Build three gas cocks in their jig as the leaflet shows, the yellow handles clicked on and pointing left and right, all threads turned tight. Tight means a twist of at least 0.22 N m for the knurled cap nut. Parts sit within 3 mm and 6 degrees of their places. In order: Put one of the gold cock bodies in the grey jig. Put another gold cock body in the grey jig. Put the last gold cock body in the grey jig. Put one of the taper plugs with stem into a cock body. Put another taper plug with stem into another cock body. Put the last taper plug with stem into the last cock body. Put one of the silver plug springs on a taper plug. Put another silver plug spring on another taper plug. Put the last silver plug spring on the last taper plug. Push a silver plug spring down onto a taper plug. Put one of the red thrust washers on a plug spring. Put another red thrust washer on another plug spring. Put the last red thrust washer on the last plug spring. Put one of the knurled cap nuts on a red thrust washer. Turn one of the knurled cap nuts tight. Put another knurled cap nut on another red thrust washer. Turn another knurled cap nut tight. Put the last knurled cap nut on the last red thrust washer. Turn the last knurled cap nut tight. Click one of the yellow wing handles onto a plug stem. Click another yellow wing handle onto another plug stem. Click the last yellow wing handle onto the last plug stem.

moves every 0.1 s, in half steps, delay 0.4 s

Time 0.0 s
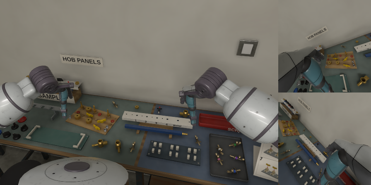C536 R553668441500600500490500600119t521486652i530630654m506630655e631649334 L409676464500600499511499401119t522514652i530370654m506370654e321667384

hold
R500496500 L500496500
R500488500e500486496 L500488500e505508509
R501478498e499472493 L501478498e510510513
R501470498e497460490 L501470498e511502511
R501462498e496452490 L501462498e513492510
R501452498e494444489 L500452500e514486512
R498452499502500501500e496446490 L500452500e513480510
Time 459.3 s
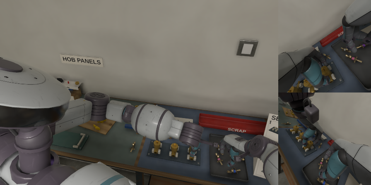C536 R597720416492599509482490598028t521524653i522591655m509554593e600622284 L562729437500600500474500403038t522471653i534414655m509413654e448670453

L495500502500610500500t500495499i500502499m500502499e417454555
L495500502498608499500t500488497i499504499m500505498
L497498503498596499500t500484496i499509498m500507498e449452535
L499500502496580498500
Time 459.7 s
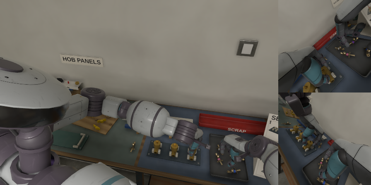C536 R597720416492599509482490598028t521524653i522591655m509554593e600622284 L562729437499600501444500417030t522468653i534419655m509417655e443666458

L499500502496572500500i499511498m500507498e488446519
L499500502497568501500t500486497e503442514
L498500504497564501500
L499500502497560501500i498509497
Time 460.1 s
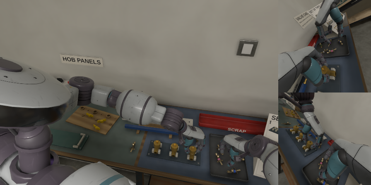C536 R597720417492599509482490598028t521524653i522591655m509554593e600622284 L561729437499600502403500475027t522465653i534417655m509418654e430657467

L499500502497558501500
L499500502497558501500
L499500502499562502500e524550479
L499500502499568502500
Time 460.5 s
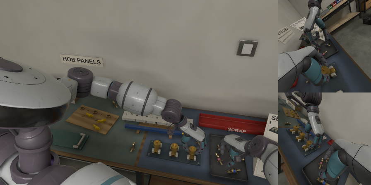C536 R597720416492599509482490598028t521524653i522591655m509554593e600622284 L561729437500600501402499522027t522465653i534418655m509418654e430647470

L499502502499570502500
L501502503499578502500
L501502503501590503500
L501502503501600503500
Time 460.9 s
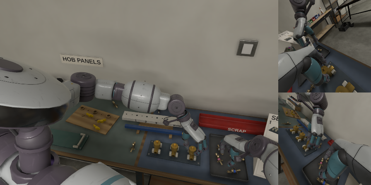C536 R597720416492599509482490598028t521524653i522591655m509554593e600622284 L561729438500600501421499561027t522465653i534418655m509418654e433652467

L502502501503610503500e627478429
L502500501502610505500
L502500501502598505500
L502500501503572503500
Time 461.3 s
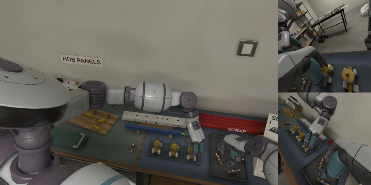C536 R597720416492599509482490598028t521524653i522591655m509554593e600622284 L562729438501600500469500595027t522465653i534418655m509418654e446658460

L499500502506538502500
hold
hold
hold
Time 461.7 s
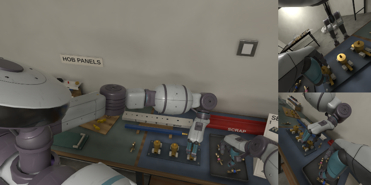C536 R597720416492599509482490598028t521524653i522591655m509554593e600622284 L562729438501600498540501592027t521465653i534418654m509418654e469654445

L500500500500500500500
hold
hold
hold
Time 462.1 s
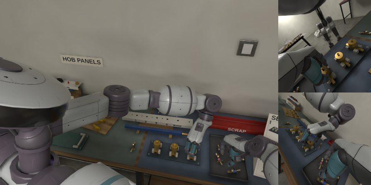C536 R597720416492599509482490598028t521524653i522591655m509554593e600622284 L562729438500600500549500587027t521465653i534418654m509418654e474653441

L499500502502498501500t501490498i499507499m500505499
L499500502502494501500t500497500i500502500m500501500
L499500502502486501500t500501500i500499500m500499500
L499500502500470500500
L497502503500436500500t501500500i500499500m500499500
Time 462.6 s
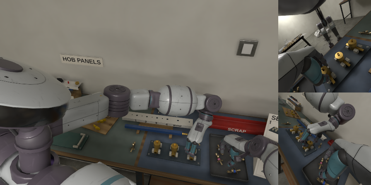C536 R597720416492599509482490598028t521524653i522591655m509554593e600622284 L562729438500600500549500587027t521465653i534418654m509418654e474653441

L497502503499402497500t501500500i500499500m500499500e396526574
L497500503499388497500t501503500i500496500m500497500
L497496503500388496500t501505500i500495500m500495500e372520575
L496500498498398495500
